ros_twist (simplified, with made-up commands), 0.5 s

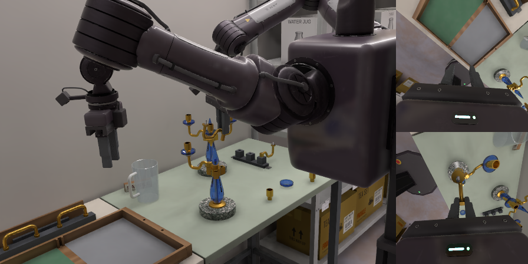R 466 -42 275, 10 -10 -99, 97 -19 12, 12. L 436 359 312, 0 -1 -100, 61 -79 0, 35. Base. Camera -337 789 638, 71 -64 -30, -68 -73 -6

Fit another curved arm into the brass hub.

right_twist: {linear: {x: 0.005, y: 0.074, z: -0.077}, angular: {x: -0.29, y: 0.03, z: 1.32}}
right_gripper: {position: 0.008}
left_twist: {linear: {x: 0.000, y: 0.000, z: 0.000}, angular: {x: 0.00, y: 0.00, z: 0.00}}
left_gripper: {position: 0.035}
cmd_vel: {linear: {x: 0.000, y: 0.000}, angular: {z: 0.000}}
